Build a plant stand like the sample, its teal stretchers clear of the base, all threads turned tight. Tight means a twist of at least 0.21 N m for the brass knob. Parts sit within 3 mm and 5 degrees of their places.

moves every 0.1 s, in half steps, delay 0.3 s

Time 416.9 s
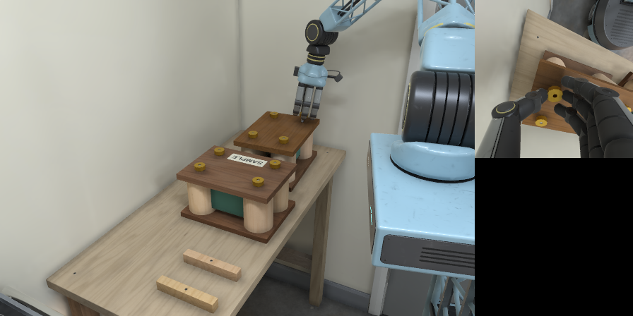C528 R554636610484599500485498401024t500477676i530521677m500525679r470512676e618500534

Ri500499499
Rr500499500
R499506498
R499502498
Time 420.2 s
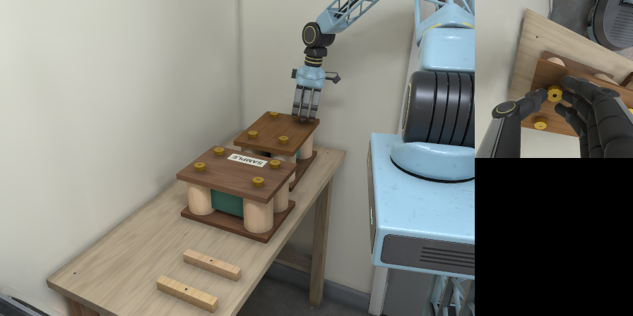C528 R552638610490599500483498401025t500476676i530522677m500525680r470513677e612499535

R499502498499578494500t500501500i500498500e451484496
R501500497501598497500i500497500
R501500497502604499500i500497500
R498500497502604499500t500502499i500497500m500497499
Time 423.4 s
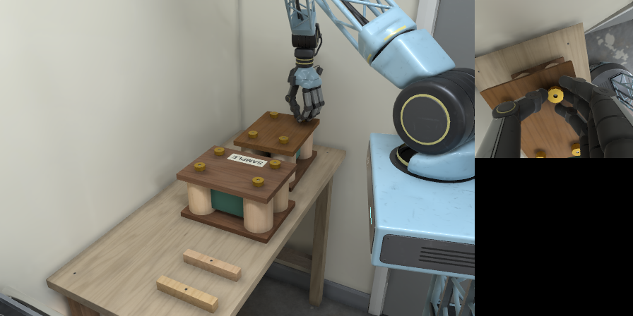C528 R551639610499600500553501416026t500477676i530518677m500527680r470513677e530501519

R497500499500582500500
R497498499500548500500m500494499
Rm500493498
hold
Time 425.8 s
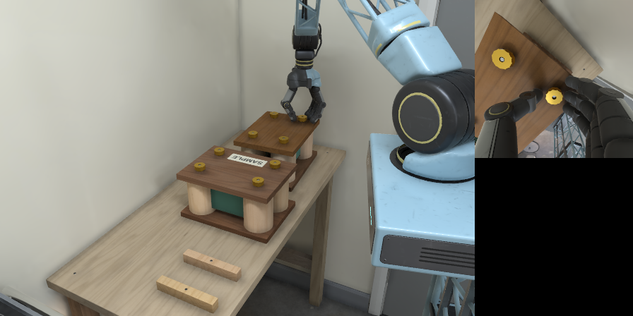C528 R551640609500600500593500537039t500467676i530529678m500530678r470530678e548494524

R502500499498396501500
R500500500500394500500
R499500498499392503500
R502498499499390503500
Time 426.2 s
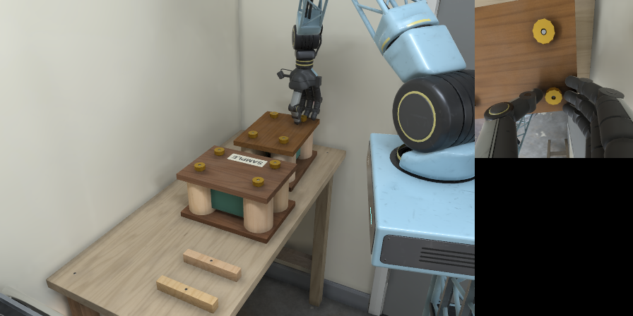C528 R551640609500600499534501594039t500467676i530529678m500530678r470530678e558492526

R502500499498390501500
R500500500500390500500
R499500498498390501500
R500500500499390503500
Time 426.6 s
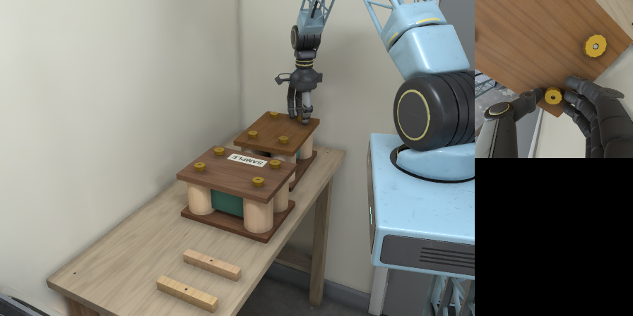C528 R552640609500600500467501594039t500467676i530529678m500530678r470530678e568491529

R500500500499390503500
R500500500500392500500e556508513
R500500500500394500500
R500500500498396501500
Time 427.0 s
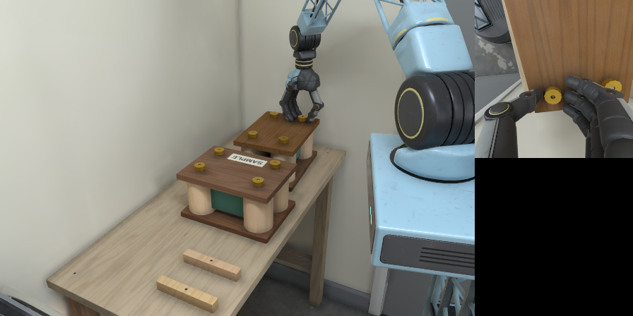C528 R551640609500600500410500543039t500467676i530529678m500530678r470530678e579491531

R500500500498396501500
R500500500499394503500
R500500500499394503500
R502500499499396503500
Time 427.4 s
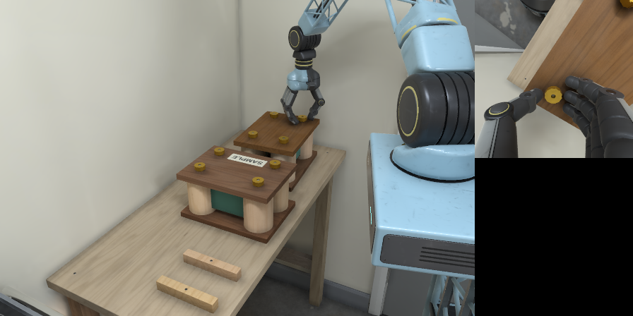C528 R551640610501600500405501470039t500467676i530529678m500530678r470530678e589493533

R499500498500398500500
R499500498500398500500
R500500500501398502500
R500502500499400503500
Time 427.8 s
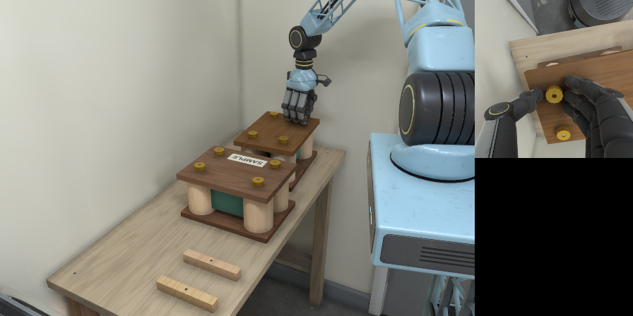C528 R551640609500600500450500413039t500467676i530529678m500530678r470530678e599497535

R500502500498402501500e550530510
R498500501500402500500
R500500500500422500500
R502498499500460500500
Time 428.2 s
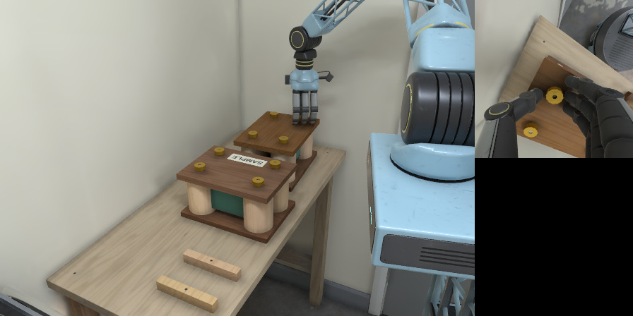C528 R551640610500600500520500402039t500467676i530529678m500530678r470530678e609502537

R499500498
hold
hold
R499500498500504500500t500503500i500497500m500497500r500496500
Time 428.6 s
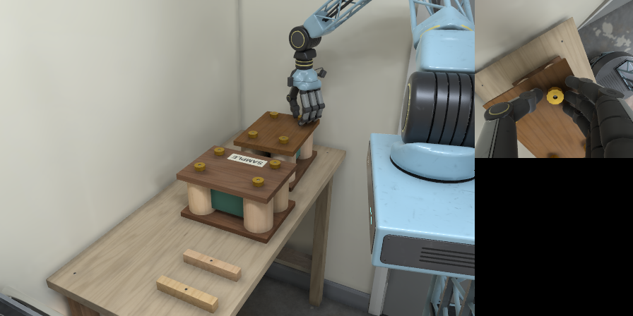C528 R551640610500600501553500415039t500467676i530529678m500530678r470530678e613504538

R499500498500506500500t500507500i500496500m500494500r500495500
R501500497500508500500i500496500m500491500r500495500
R501498497500516500500i500496500m500500501r500495500
R499498498500544500500t500505500i500496500m500502500r500495500
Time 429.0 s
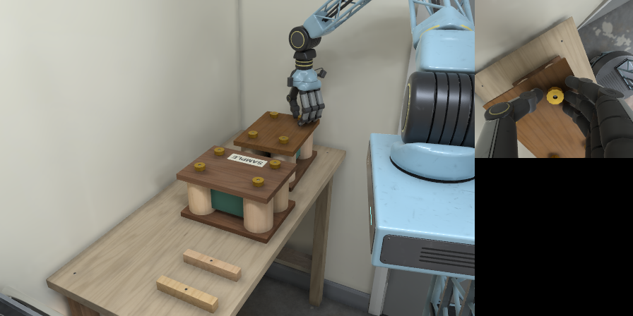C528 R551640609500600501551500414035t500469676i530528678m500528678r470527678e613504538

R497500499500576500500t500499500i500496500
R499500498500594500500t500504499i500499500m500496499r500498499
R502498499502600499500t500514495i500495498m500490498r500494498e460476491
R502498499502602499500t500524490i500490496m500485496r500490496
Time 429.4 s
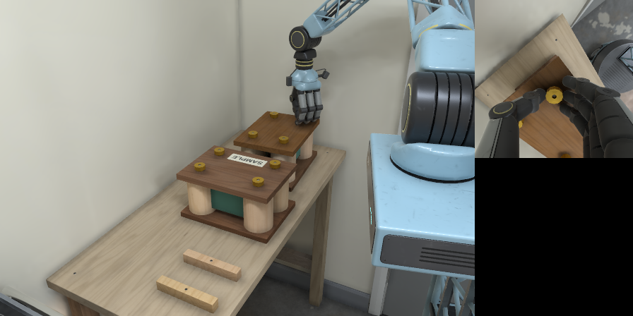C528 R551640609500600500514500401031t500473676i530523678m500528678r470522678e609502537

R502500499499602498500t500525489i500489496m500486496r500489496
R500498496499602498500t500523491m500486496
R499498494499602498500t500519492i500497500r500497499
R498498492502604499500t500517494i500501501m500486496r500500501
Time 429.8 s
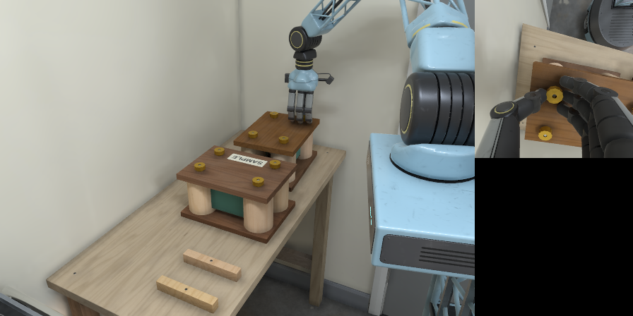C528 R552641610500600501453500412024t500478675i530515675m500525678r470513675e600497536

R496498493502606499500t500514495i500503502m500487497r500503502
R496498493501606497500t500512496i500503501m500489497
R495498496499606498500t500511496i500503501r500503501
R495498496499606498500t500509497i500503501m500491498r500503501
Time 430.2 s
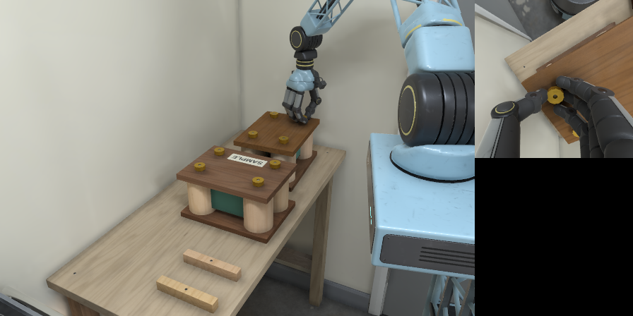C528 R552640610500600501403500475024t500477675i530513675m500525678r470512675e590493533

R495498496502606499500t500508497i500503501m500492498r500503501
R494498497501608497500i500503501r500503501e450492490
R494498497499610498500t500507497
R495498499500610500500t500508497m500493498
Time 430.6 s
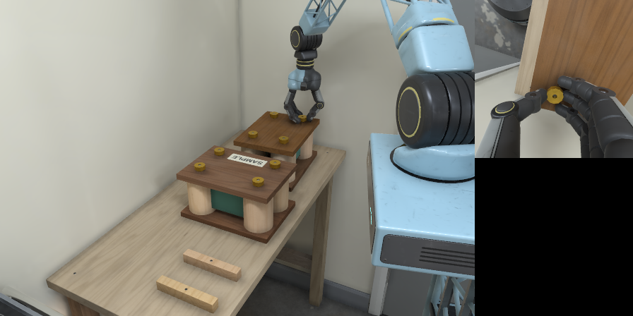C528 R552640609500600500412500548025t500476676i530517676m500525678r470515676e579491531

R494498497502610499500t500509497m500492498
R495498499501610497500t500511496i500499500r500499500
R493498500499610498500
R494498501500610500500t500512496m500491497
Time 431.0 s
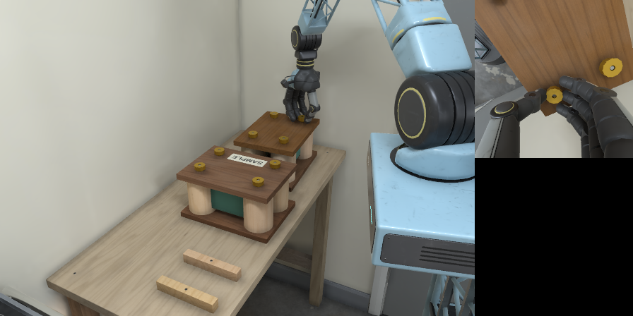C528 R552641609500600500463500593025t500476676i530518677m500524678r470516677e570490529

R496498500502608499500m500491498
R496496500502608499500t500511497
R497496502502606499500t500510497
R498498504500606500500t500508497
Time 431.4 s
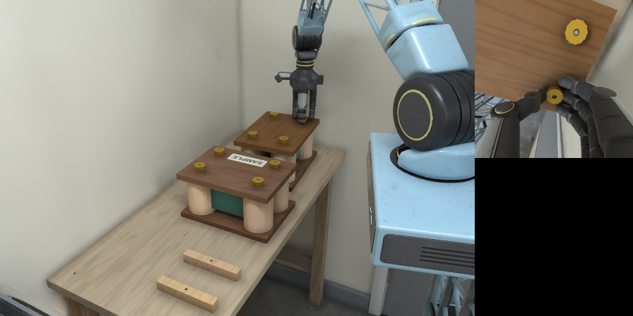C528 R552641609500600499539501592025t500477675i530517677m500525678r470515677e559491526

R498498504500606500500t500507497i500501500m500492497r500501500
R499498503499606498500t500506498i500502500m500493498r500502500
R499496503501606497500t500505498e453514488
R499498503502604499500m500492498
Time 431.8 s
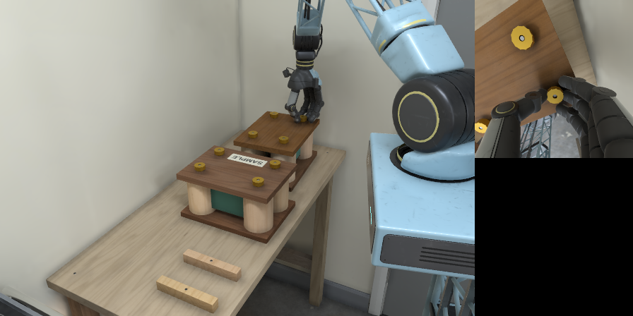C528 R551641609499600500591501540025t500477676i530517676m500525679r470515676e548493524

R500498500502602499500t500507497m500491497
R502498499500602500500t500508497i500499500m500490497r500499500
R500498500499602498500t500509497
R502498499499600498500t500510497i500498500m500490497r500498500
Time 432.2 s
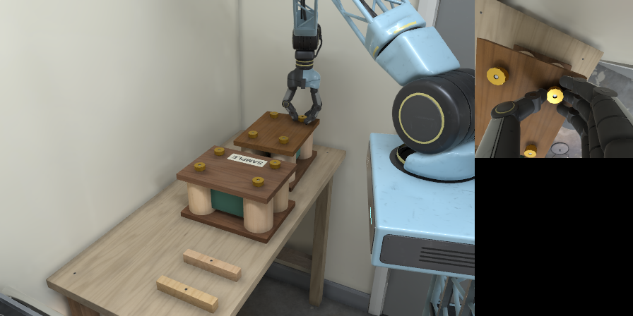C528 R551641609499600500595501468025t500476676i530519677m500525679r470517677e539496521

R501498497501598497500
R501496497502598499500
R501496497502598499500t500509497
R501498497500598500500t500508497
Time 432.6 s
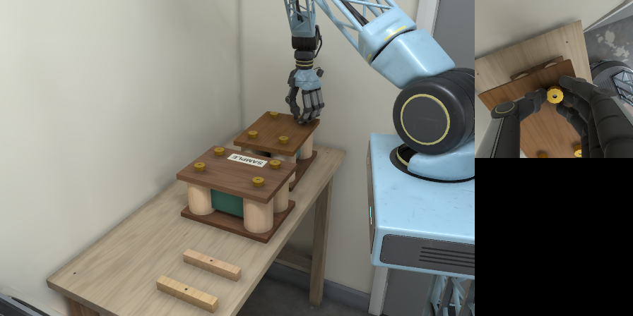C528 R551641609500600500551500414025t500477676i530517677m500525679r470516677e529501519

R501498497500576500500t500507498i500501500m500491497r500501500
R500496496500540500500t500506498
Ri500502500m500492497r500502500
Rt500506498m500493498
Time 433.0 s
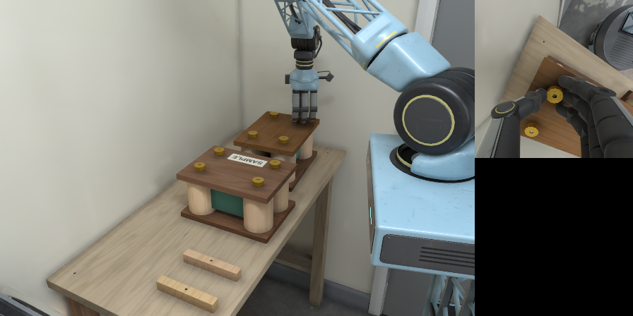C528 R551641609500600501488501401025t500476676i530517677m500525679r470515677e522507517

R499498498t500507498
R499498498500496500500t500504499m500497499
R499498498500494500500t500501500i500499500m500499500r500499500
R500498500500492500500t500499500i500499500m500501500r500499500
R500498500500490500500i500501500r500501500
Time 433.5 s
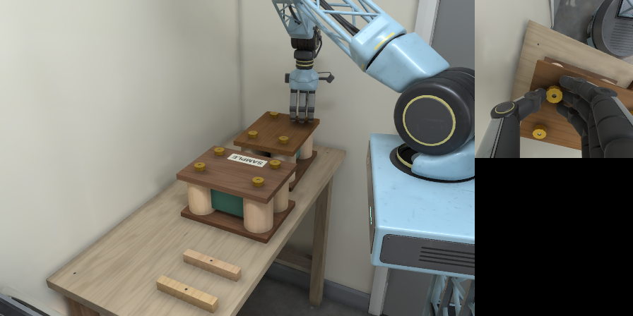C528 R551641609500600501483501401025t500475676i530519677m500525678r470517677e521507517

R502498499500472500500t500499500m500501500
R502500499500438500500t500498500i500502500m500501500r500502500
R502500499498412501500t500494499i500506500m500505499r500506500
R501500502498404501500t500492499i500509501m500506499r500510501
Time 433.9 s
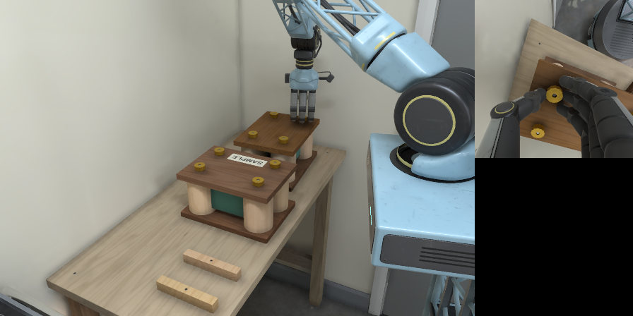C528 R551640609500600501489501401028t500474676i530519677m500526679r470517677e522506517

R500500500500404500500t500494499r500510501
R499500498500402500500t500497500i500506501m500501500r500508501
R501498497500400500500
R502500499498398501500t500501500
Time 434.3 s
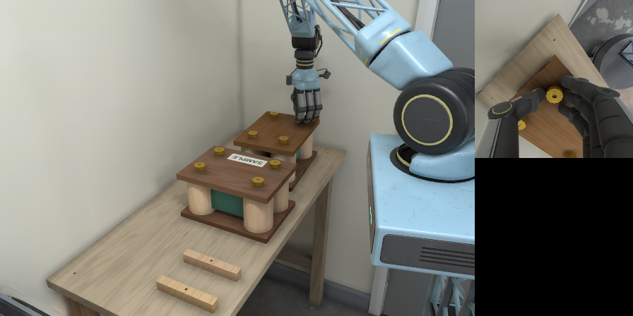C528 R552640609500600500548500412038t500469676i530525677m500530678r470524677e530501520

R500500500499398503500
R500500500499398503500
R500498500500398500500
R500498500500396500500
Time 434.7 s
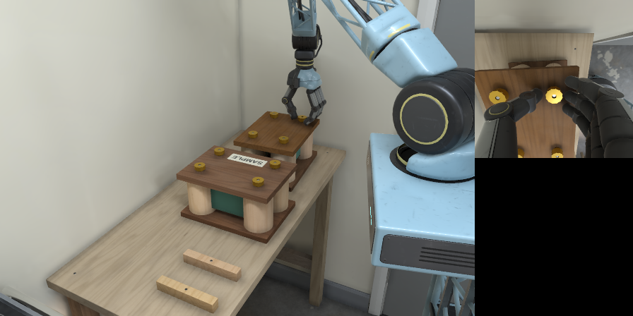C528 R552641609500600500596500474040t500467676i530529678m500530678r470529678e539497522

R499500498498396501500
R502500499499394503500
R500500500499394503500
R500500500498394501500
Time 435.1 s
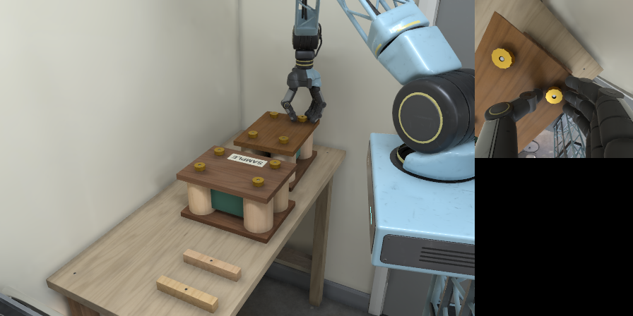C528 R551640609500600500593500537039t500468676i530529678m500530678r470530678e549493524

R500500500500394500500
R500500500501394502500
R501498497499392503500e560494511
R501500497498390501500
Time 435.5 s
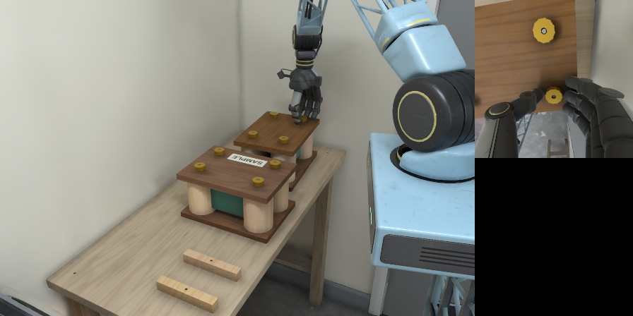C528 R551640609500600499534500594039t500468676i530529678m500530678r470530678e558491526

R500500500498390501500
R500500500498390501500
R500500500498390501500
R500500500499390503500
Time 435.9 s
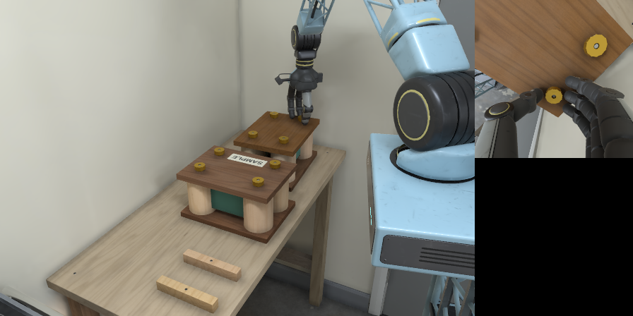C528 R552640609500600500467500594039t500468676i530529678m500530678r470530678e569491529

R499500498499392503500
R501500497501394502500
R499500498500394500500e555508512
R498500501500394500500
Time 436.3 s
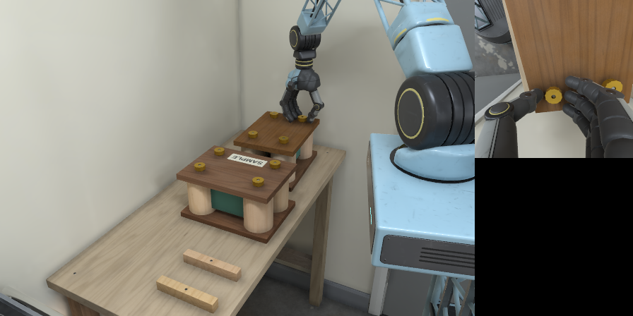C528 R552640609500600500406500535039t500468676i530529678m500530678r470530678e580491531

R501500502498394501500
R502502499498394501500
R499500498499396503500
R499500498499398503500
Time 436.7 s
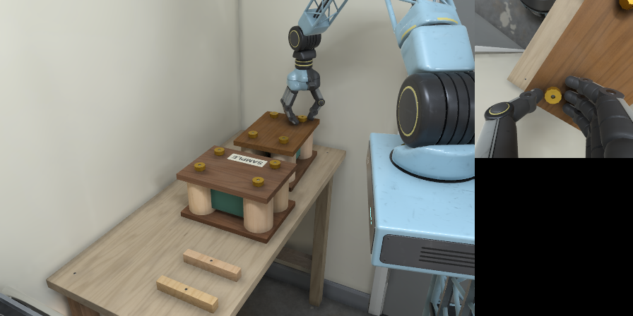C528 R552640609501600501405501470039t500468676i530529678m500530678r470530678e591493534

R500500500498398501500
R500500500500398500500
R498500501501398502500
R501500497499400503500
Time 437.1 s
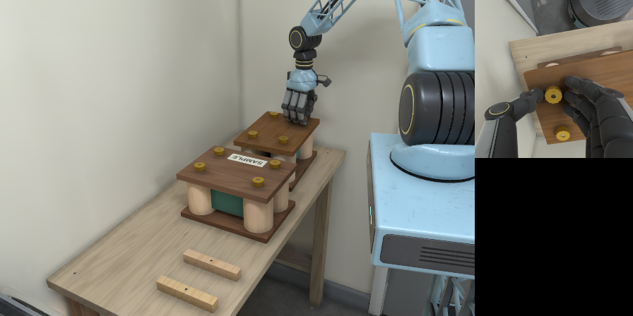C528 R552640609500600500450500413039t500468676i530529678m500530678r470530678e601497536

R500500500498402501500
R500500500500408500500e544528509
R497500499500440500500
R502500499
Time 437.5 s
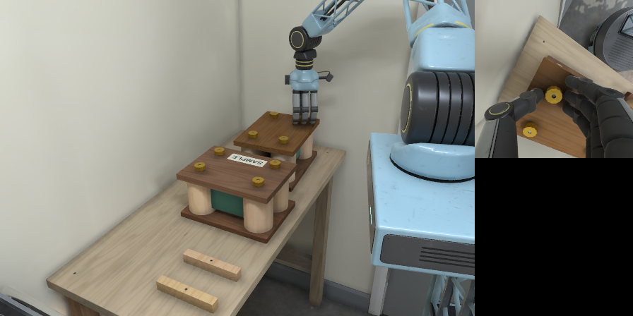C528 R552640609500600500528500404039t500468676i530529678m500530678r470530678e610502537

hold
hold
R500500500501504502500t500501500i500499500m500498500r500499500
R499498498501508502500t500505500i500496500m500495500r500496500
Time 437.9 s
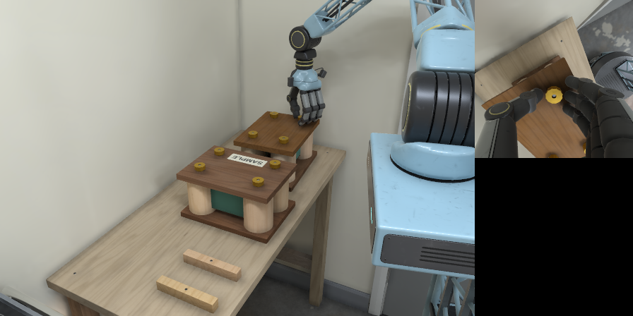C528 R552640609500600500553500415039t500468676i530529678m500530678r470530678e614504538

R499498498500508500500r500492500
R499500498500514500500t500505500i500496500m500495500r500496500
R500502500500544500500t500505500i500496500m500495500r500496500
R500500500500576500500t500505500i500496500m500500501r500496500
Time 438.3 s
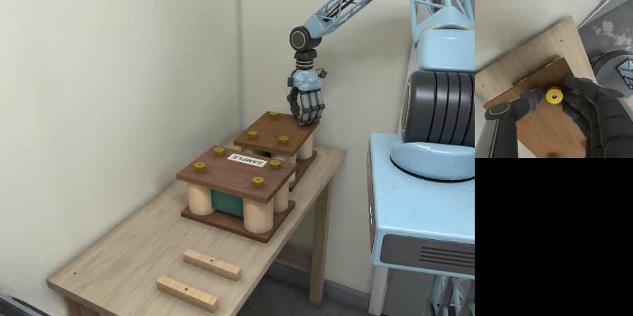C528 R551640609499600501550501413035t500470676i530527678m500528678r470528678e613504538

R497498499499594498500t500499500i500496500m500501500
R500498500499600498500t500505499i500499500m500497499r500499500
R502500499501602497500t500515494i500495498m500491497r500495498
R502498499502602499500t500524490i500491496m500486495r500491496
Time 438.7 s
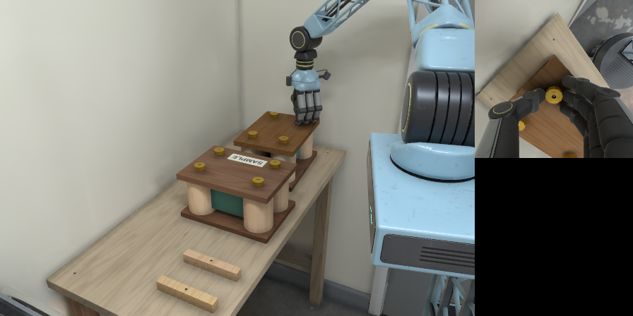C528 R551640609499600501515501401028t500473676i530523678m500525679r470522678e607500537

R499498498502602499500i500491497m500487496e457480490
R500498496500602500500t500521492i500493498m500486496r500493498
R499498494499604498500t500519493i500497500r500497500
R497498495499606498500t500516494i500500501r500500501
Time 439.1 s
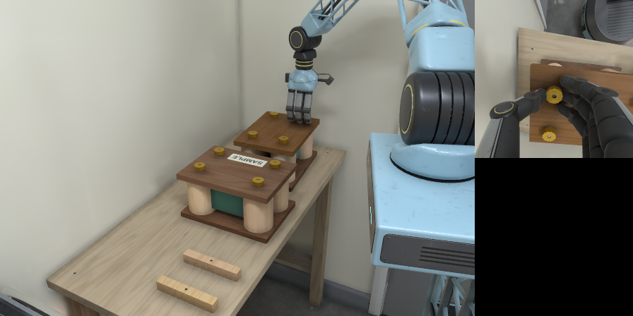C528 R552641610500600501438501421024t500477675i530515675m500525678r470514675e598496535

R494496494501606497500t500514495i500502501m500487497r500502501
R495496496501606497500t500512495i500503501m500489497r500503501
R495498496501606497500t500510496i500503501r500503501
R495498496502606499500t500509497i500504501m500491498r500504501
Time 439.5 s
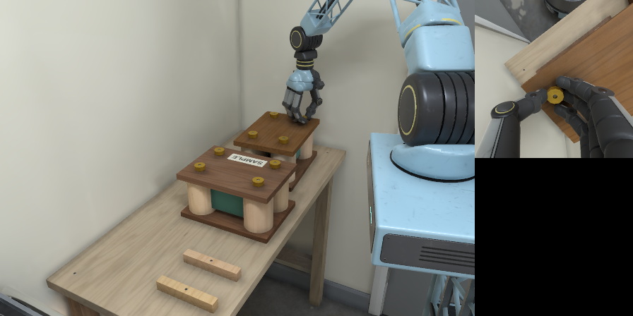C528 R552641610500600500403500475024t500478675i530513675m500525678r470512675e588493533

R495498499502608499500t500508497m500490497
R495498499499610498500t500509497
R495498499499610498500t500510496i500499500m500489497r500500501
R495496499499610498500t500512496r500499500
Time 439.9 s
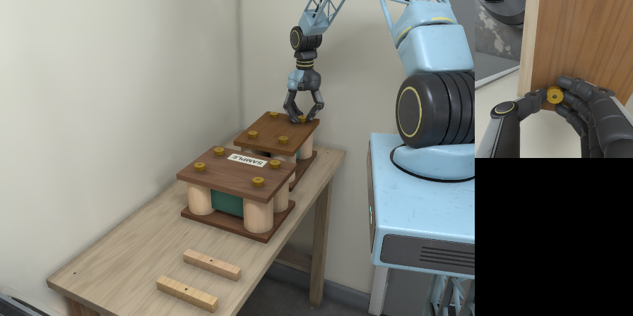C528 R552641609500600500412500548025t500477675i530516676m500525678r470515676e577491530

R496496500502610499500t500513496r500498500e452500489
R496498500502610499500m500489497
R497496499502610499500t500512496r500499500
R497496502499608498500t500510496i500501500m500490497r500501500
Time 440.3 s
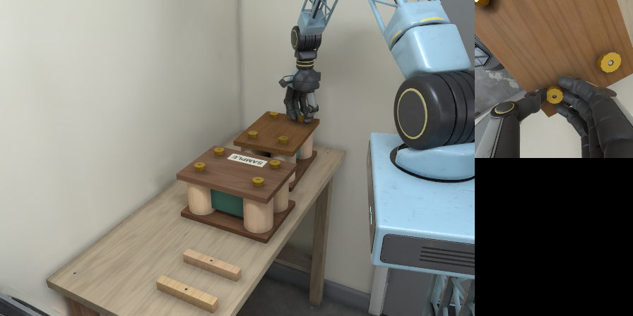C528 R552641609500600499472501596025t500476675i530516676m500525678r470516676e566491528

R497496502499608498500t500508497m500491497
R498496501500606500500t500507498i500502501m500491498r500502501
R498496501502606499500
R499496503502606499500
